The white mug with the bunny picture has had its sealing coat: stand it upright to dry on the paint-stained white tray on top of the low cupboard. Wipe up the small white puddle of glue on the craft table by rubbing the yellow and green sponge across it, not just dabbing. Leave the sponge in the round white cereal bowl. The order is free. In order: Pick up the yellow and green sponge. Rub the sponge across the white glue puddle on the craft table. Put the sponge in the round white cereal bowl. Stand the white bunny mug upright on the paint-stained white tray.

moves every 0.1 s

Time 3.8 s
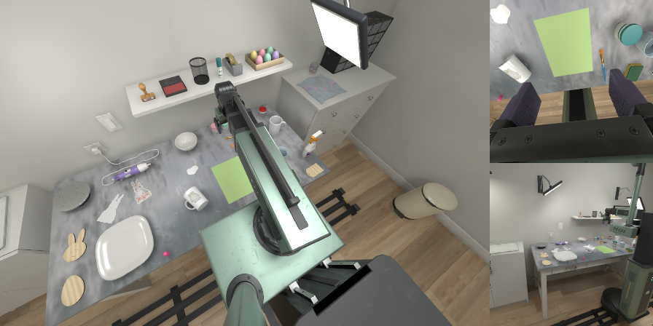C559 R482648390500600500589500546094e490599367 E472559

hold
E510500
E535500
E568500
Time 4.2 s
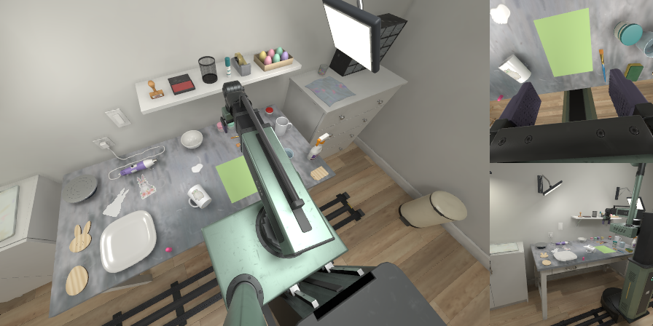C559 R495648391500600500592500539094e501599367 E476559

E595500
E605500
E596500
E568500
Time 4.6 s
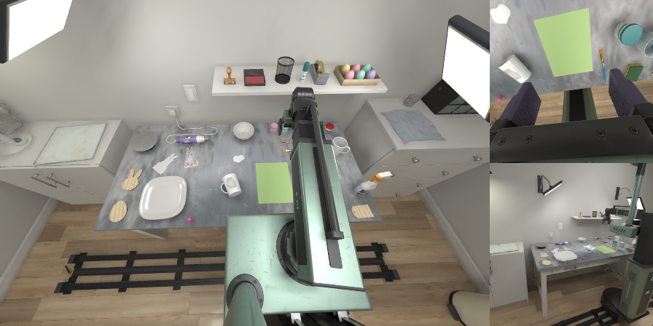C559 R561648379500600500600500497094e557599354 E501559

hold
hold
hold
hold
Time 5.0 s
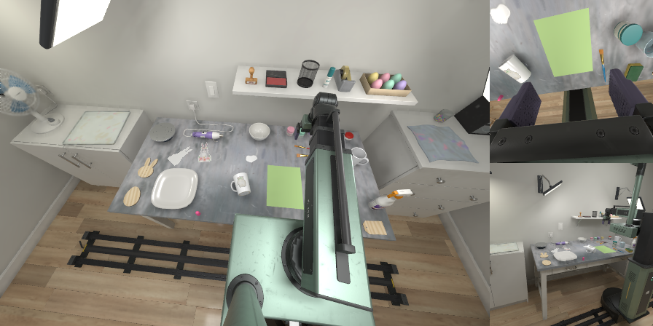C559 R573648373500600500599500489094e567599349 E506559

hold
hold
hold
R500501500
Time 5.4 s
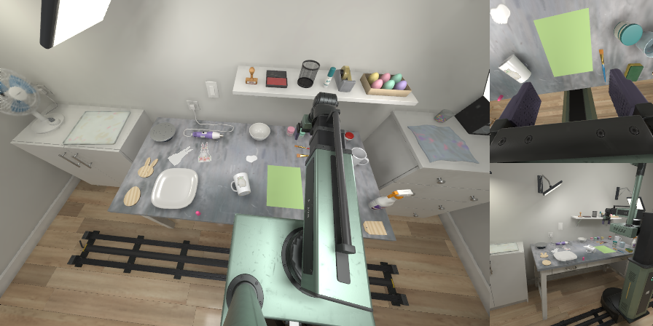C559 R573648373500600500599500489094e567599349 E506559

R500505500e500505500
R500510500e500510500
R500515500e500515500
R500520500e500519500
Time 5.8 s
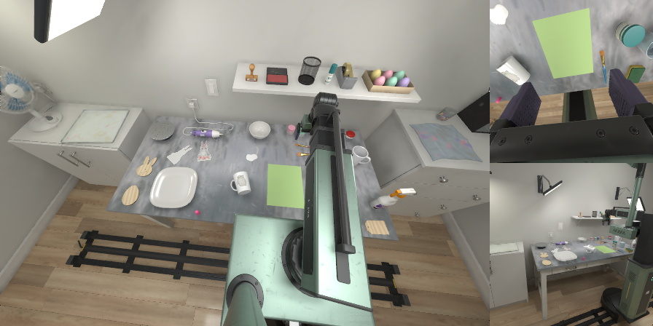C559 R573648373500600500599500489094e567598349 E506559

R500524500e500521500
R500527500e500522500
R500528500e500522500
R500528500e500521500
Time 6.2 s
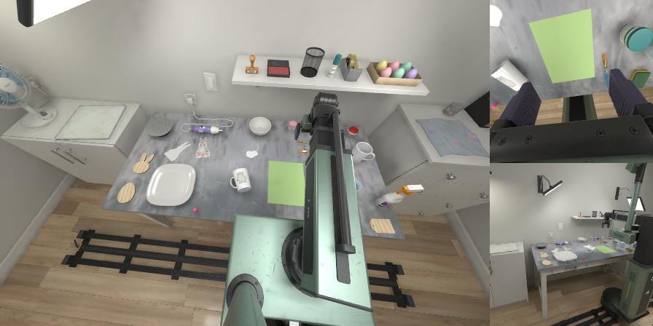C559 R573648373500600500599500489094e567598349 E506559

R500528500e500521500
R500529500e500521500
R500529500e500521500
R500528500e500521500
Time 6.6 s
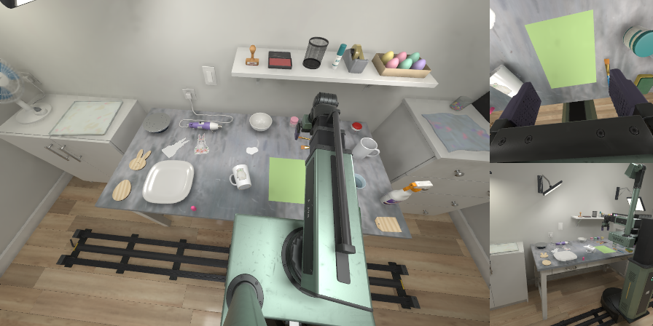C559 R573648373500600500599500489094e567598349 E506559

R500528500e500522500
R500528500e500522500
R500528500e500521500
R500529500e500521500
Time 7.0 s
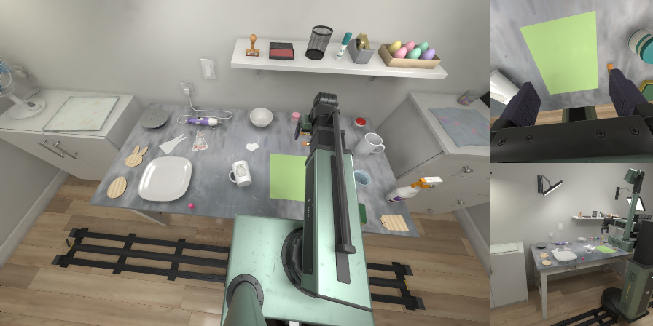C559 R573648373500600500599500489094e567598349 E506559

R500528500e500521500
R500528500e500522500
R500528500e500521500
R500528500e500522500
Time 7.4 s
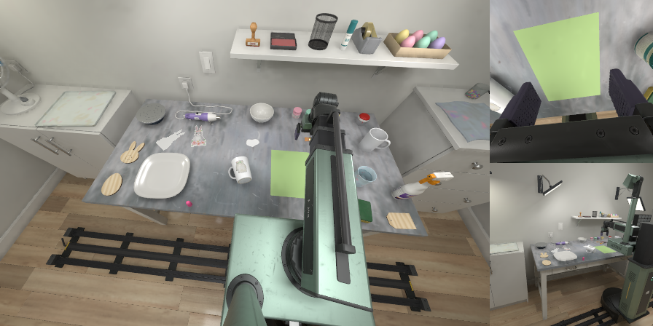C559 R573648373500600500599500489094e567598349 E506559

R500528500e500522500
R500528500e500522500
R500526500e500522500
R500523500e500521500
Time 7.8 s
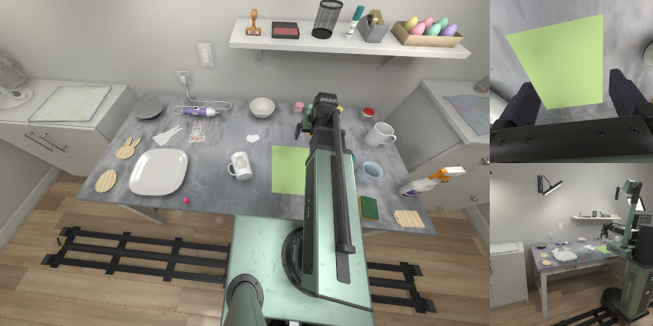C559 R573648373500600500599500489094e567598349 E506559

R500517500e500517500
R500509500e500509500
hold
hold
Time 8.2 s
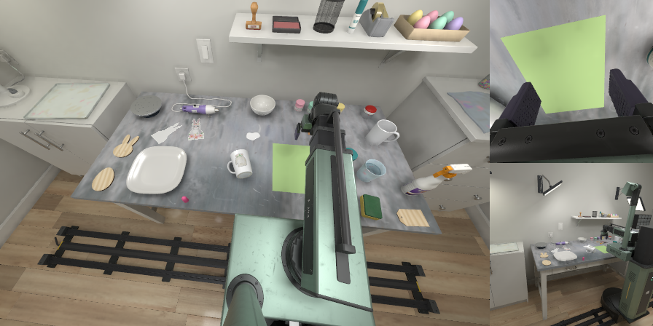C559 R573648373500600500599500489094e567599349 E506559

R502500499
R512500490
R524500481
R533500473
